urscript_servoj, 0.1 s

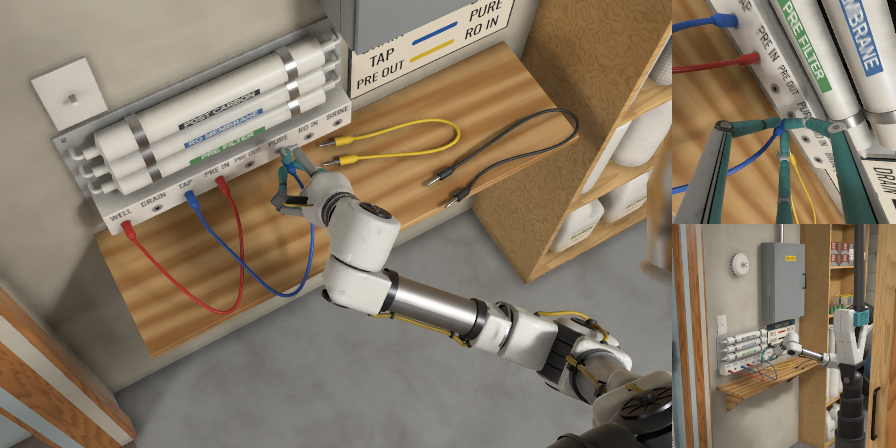R joints 25 20 -43 110 -8 -74 108, 692 -105 883, 81 1 -59, 30 -87 39, 9, tips 0 -12 199, 6 3 197, -11 8 200. Torso joints 355. Base. Camera 61 162 2092, 37 -21 -90, -49 -87 0
servoj([0.4340, 0.3414, -0.7424, 1.9188, -0.1394, -1.2981, 1.8870])
rq_move(242)
set_thumb([0.000, -0.012, 0.199])
set_index([0.006, 0.003, 0.197])
set_middle([-0.011, 0.008, 0.200])
set_torso([0.355])
set_base([0.000, 0.000, 0.0000])

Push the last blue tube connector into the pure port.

servoj([0.4308, 0.3420, -0.7385, 1.9200, -0.1363, -1.2926, 1.8889])
rq_move(255)
set_thumb([0.000, -0.007, 0.197])
set_index([0.003, 0.002, 0.196])
set_middle([-0.005, 0.003, 0.197])
